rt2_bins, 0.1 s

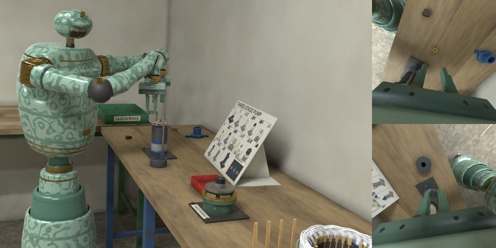R 469 5 1074, 0 0 -100, -90 -44 0, 19. L 374 288 1073, 0 1 -100, 53 85 0, 34. Base. Camera 1249 -1684 1412, -34 92 -20, 93 35 5

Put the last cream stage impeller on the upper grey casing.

0 128 128 128 128 128 128 253 128 128 128 128 128 128 176 129 133 137
